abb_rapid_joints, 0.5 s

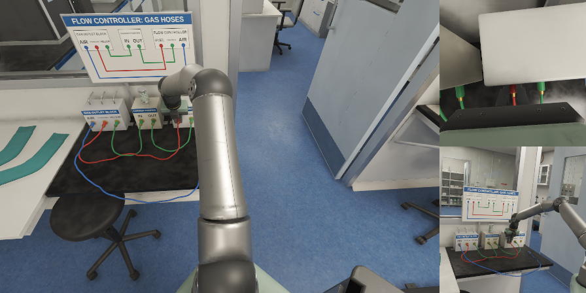R joints 48 51 28 74 -38 45 38, 625 -385 62, 22 -23 -95, -73 -68 0, 14. Torso joints 462. Base. Camera -17 89 675, 45 -54 -71, -77 -64 0
MoveAbsJ [47.7,51.5,27.6,74.2,-37.7,44.9,38.2], vmax, fine, tool0;
g_MoveTo 13.7;
Set_torso [461.9];
Set_base [0.0,0.0,0.0];

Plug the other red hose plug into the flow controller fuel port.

MoveAbsJ [47.7,50.9,27.1,75.2,-38.1,43.2,38.8], vmax, fine, tool0;
g_MoveTo 0.4;
Set_base [0.1,0.0,0.0];
